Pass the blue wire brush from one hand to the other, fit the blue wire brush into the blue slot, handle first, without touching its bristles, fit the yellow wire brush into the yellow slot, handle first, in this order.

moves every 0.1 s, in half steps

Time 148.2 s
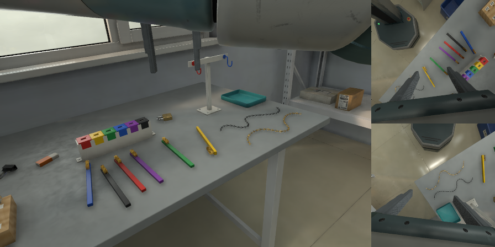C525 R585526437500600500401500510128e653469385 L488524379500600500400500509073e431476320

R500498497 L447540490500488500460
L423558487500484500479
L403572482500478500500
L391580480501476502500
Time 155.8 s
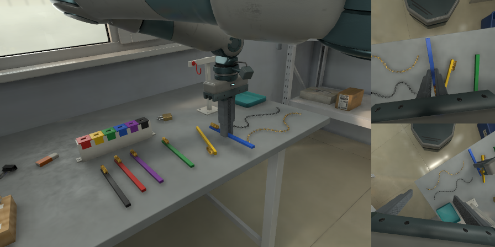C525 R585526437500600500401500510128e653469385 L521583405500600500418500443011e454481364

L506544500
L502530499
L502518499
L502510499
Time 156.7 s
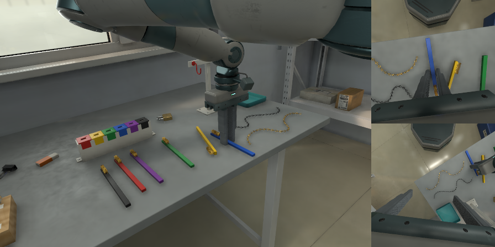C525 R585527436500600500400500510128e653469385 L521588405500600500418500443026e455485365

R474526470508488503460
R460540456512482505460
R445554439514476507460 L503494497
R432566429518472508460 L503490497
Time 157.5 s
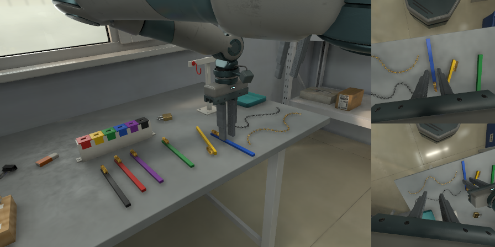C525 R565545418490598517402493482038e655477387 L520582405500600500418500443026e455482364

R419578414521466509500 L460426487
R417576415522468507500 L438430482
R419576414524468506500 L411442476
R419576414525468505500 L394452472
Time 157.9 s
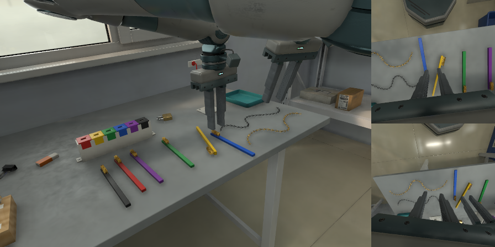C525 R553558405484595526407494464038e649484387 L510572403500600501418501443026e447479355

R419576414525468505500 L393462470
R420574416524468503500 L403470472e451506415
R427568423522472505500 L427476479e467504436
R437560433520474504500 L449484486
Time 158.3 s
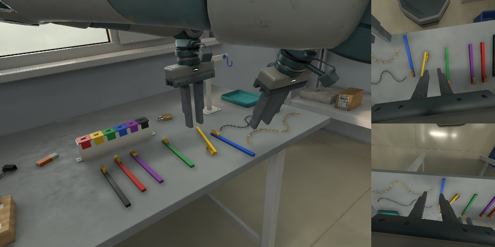C525 R540570392477591535414498449038e638491387 L495568399501600501418501443026e438480340

R453544448515482503500 L472490492
R468530462510486502500 L488494495
R481516477
hold
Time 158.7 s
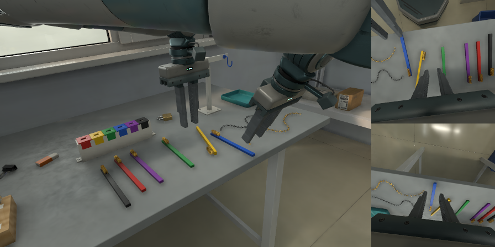C525 R535575387473588538418500443038e632495385 L493567398500600500418500443026e437481337

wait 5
R503496497
hold
hold
R503498497
R503498497
hold
hold
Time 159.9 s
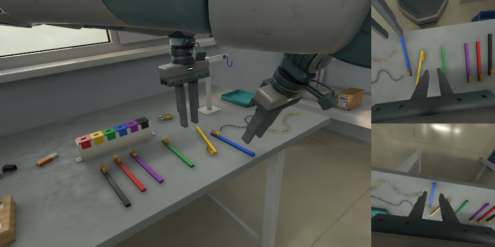C525 R535575386473588538418500443038e632495385 L493567398500600500418500443026e437481337

R498506501502500499492
R497516505
R490534513
R487548522
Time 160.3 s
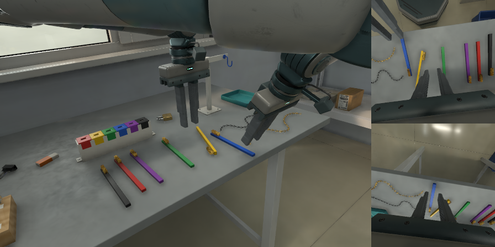C525 R534578388474588539418501443030e630496385 L493567398500600500418500443026e437481337

R485554523
R484548521501500502500
R489536515
R494524508
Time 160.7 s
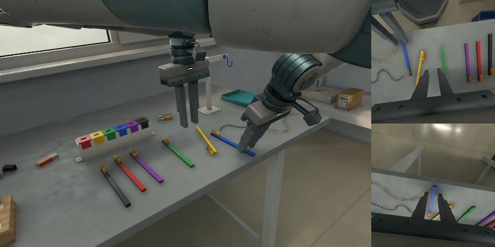C525 R531586391473588539418500443030e628502384 L493567398500600500418500443026e437481337

hold
R500504500
hold
hold
R502498499500500500470
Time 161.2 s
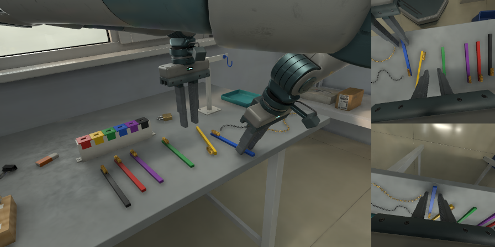C525 R531587392473588539418500443030e628503384 L493567398500600500418500443026e437481337

hold
hold
hold
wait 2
R500488497501498504500 L504494499503502497512
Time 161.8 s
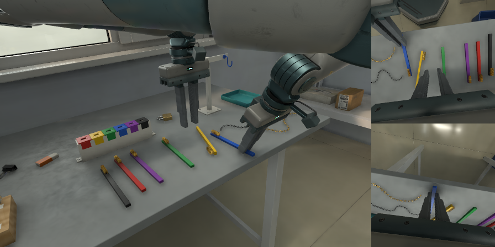C525 R531587392473588539418500443011e628503384 L493567398500600500418500443026e437481337

R500476497504494507500 L507490502505504493500
R498454501505488515500 L511482507508508485500
R498434504505484522500 L518474511512512477500
R500420516508478530500 L520468514517516467500
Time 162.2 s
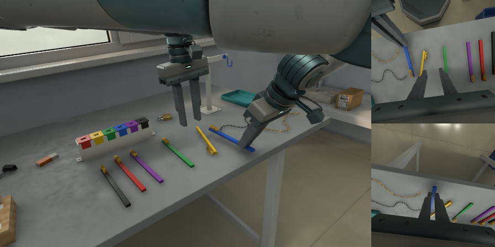C525 R531582392466586539421497439011e633501385 L494565399506600503416507446038e435482334

R502416524510474536500 L526462518520520462500
R506422535513472539500 L527458519523522459500
R508428543515470542500 L528456521525522458500
R512434548515470542500 L525454520527520458500
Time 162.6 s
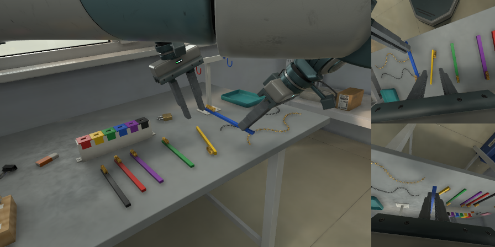C525 R531570397445575537432486428011e649500387 L498560402528595512415530457038e431486325

R513438549515472542500 L525454520527520458500
R512440545515474540500 L525452520529520460500
R513446539514478535500 L525452520530520458500
R512460529511482528500 L524452519532518460500
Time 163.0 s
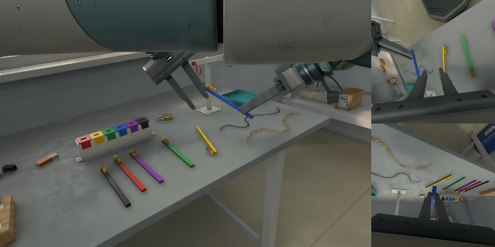C525 R532560404425558533448479417011e666504386 L502553406550584521420554473038e429490316

R510470521508488519500 L526452518532518460500
L527452519534516460500
L533458520533516461500
L537472521533514464500
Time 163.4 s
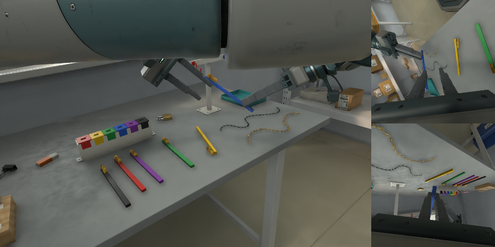C525 R533557407419551531454478414011e671506385 L506546409569567529432573491038e428492311

L542484522529512470500e503494513
L541496520525508476500
L534502515517504483500
L522504507
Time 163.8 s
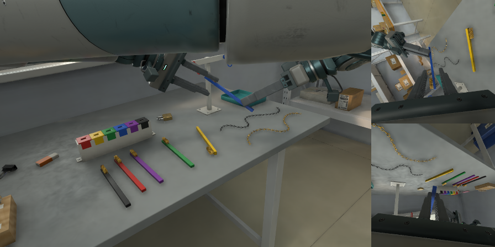C525 R533557407419551531454478414011e671506385 L512544413579552533444583506038e428492313

hold
hold
hold
hold
L508502501
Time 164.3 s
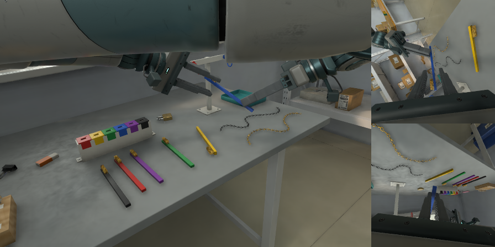C525 R533557407419551531454478414011e671506385 L513545413580549534446584507038e428492313

L517506504
L532516510
L544522515
L550524515502500499500
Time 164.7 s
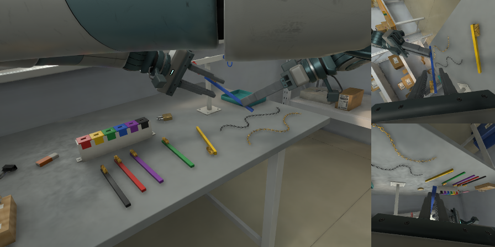C525 R533557407419551531454478414011e671506385 L517547415580549533446584507038e429491317

L547524515
L535516510
L524510506
L513504502
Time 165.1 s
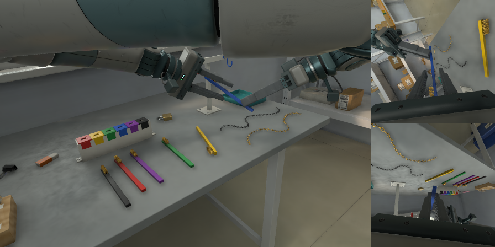C525 R533557407419551531454478414011e671506385 L523551417581549534446584508038e431491323

hold
hold
hold
L503498497500500500462
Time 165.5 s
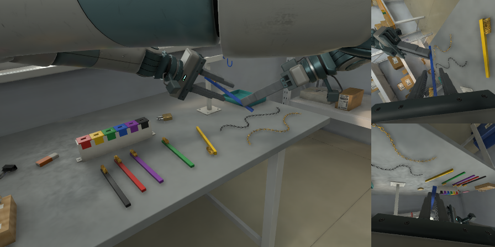C525 R533557407419551531454478414011e671506385 L524551417581549534446584508038e431491323

hold
hold
hold
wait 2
R502496499501500502515
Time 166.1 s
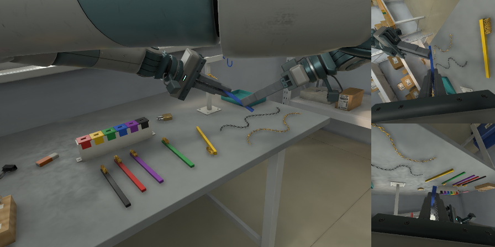C525 R533557407419551531454478414011e671506385 L524551417581549534446584508007e431491323

R503496497
hold
R503496497500500500500
R505496496
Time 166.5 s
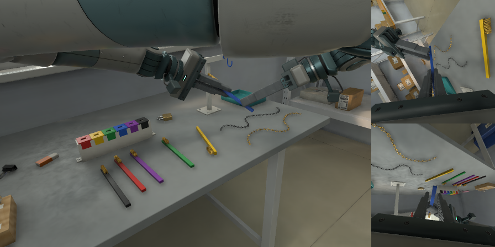C525 R534557407419550531454478414026e672507385 L524551417581549534446584508007e431491323

R509494495
R522486489
R538476483 L500496497
R560462475 L490496498503502503500
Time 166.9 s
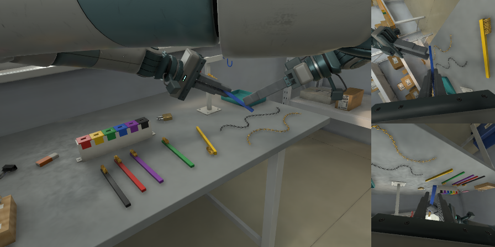C525 R536555406419550531454478414026e674506384 L524551417581549534446584508007e431491323

R578452468 L475492498508504506500
R585450461 L448490497518508511500
R583452461 L421486497524512516500
R566462467 L397484496531516521500
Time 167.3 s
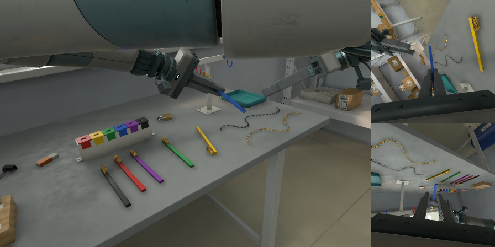C525 R548548401419550531454478414026e687501382 L517550417579550535443580515007e430491320

R547472475 L381480496535518525500
R527484485 L374480497538520526500
R515492493 L370480498539522527500
L368480497537522528500
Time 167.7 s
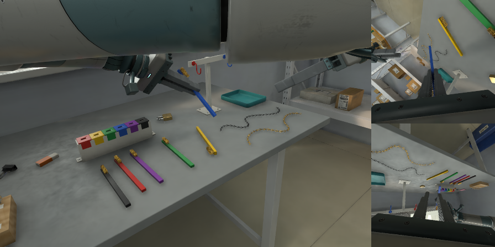C525 R554545398419550531454478414026e692498380 L498547417576553537436567536007e428492311

L368478497537522528500
L368478497537522528500
L368478497537522528500
L368478497536524530500
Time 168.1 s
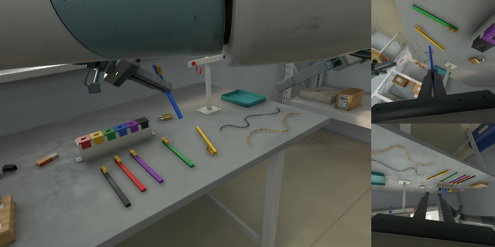C525 R554545398419550531454478414026e693498380 L477544417572557539432548556007e427493306

L368478497536524530500
L368478497534524531500
L371480497534524531500
L380486498533524530500
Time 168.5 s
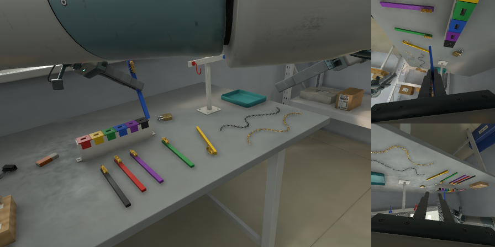C525 R554545398419550531454478414026e693498380 L456541416568561541435524572007e427492306

L392494497532522528500
L416506498526518525500
L441516498520514520500
L467522499513510512500
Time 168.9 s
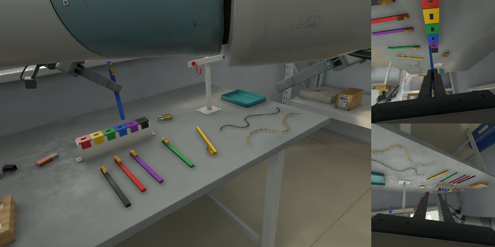C525 R554545398419550531454478414026e693498380 L441542416565563543442504581007e427492307

L486524499506506508500
L496518498
L499510498
L500504497
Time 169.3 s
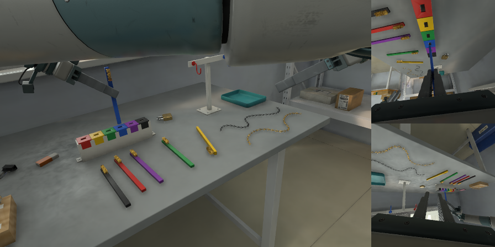C525 R554545398419550531454478414026e693498380 L439546416564564543444500583007e428492308

hold
hold
hold
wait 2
L503500500
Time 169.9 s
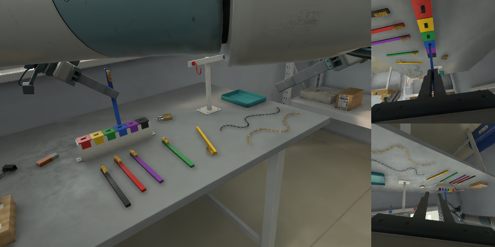C525 R554545398419550531454478414026e693498380 L439546416564564543444500583007e428492308

L503502500
L503504500
L504506499
L503508497
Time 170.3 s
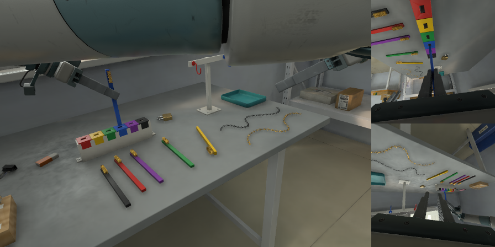C525 R554545398419550531454478414026e693498380 L439547417564564543444500583007e428492309

L503510497
L503512497
L502512499
L502512499
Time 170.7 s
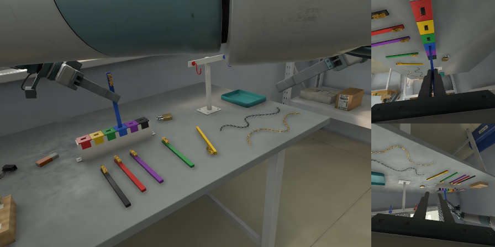C525 R554545398419550531454478414026e693498380 L439549416564564543444500583007e428492309

L502512499503500500500
L502512499
L503512497
L503512497
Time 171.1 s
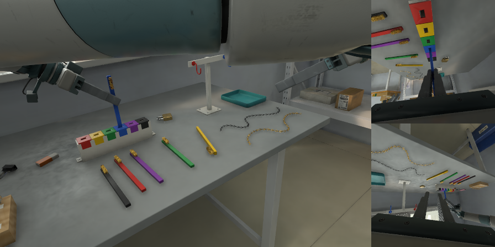C525 R554545398419550531454478414026e693498380 L439552417564564543444499583007e428492309

L503512497
L502512499
L502512499
L502512499
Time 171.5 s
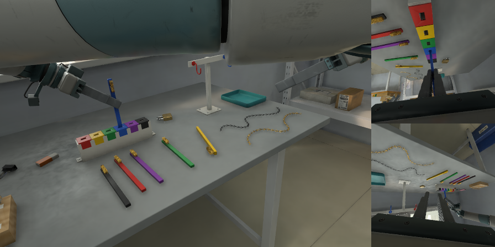C525 R554545398419550531454478414026e693498380 L439554417564564543444500583007e428492310

L503512497
L503512497
L503512497
L503512497
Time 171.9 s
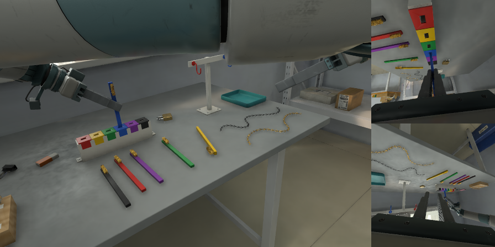C525 R554545398419550531454478414026e693498380 L439557416564564543444499583007e428493310

L502512499
L502512499
L502512499
L502512499
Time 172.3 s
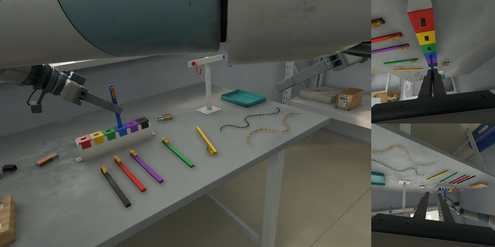C525 R554545398419550531454478414026e693498380 L439559417564564543444499583007e428493311

L503512497
L503512497
L503512497
L502512499
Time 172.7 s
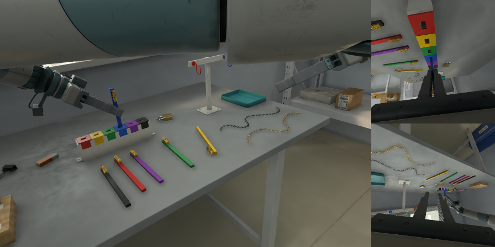C525 R554545398419550531454478414026e693498380 L439561416563564543444499583007e428493312

L502512499
L502512499
L503512497
L503512497
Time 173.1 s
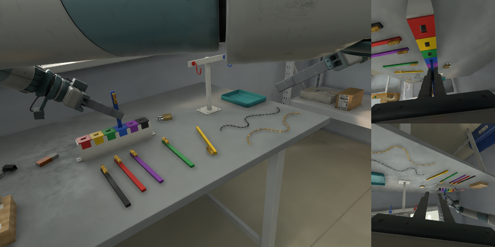C525 R554545398419550531454478414026e693498380 L439563417564564543444499583007e428493313

L503510497
hold
L502498499
hold
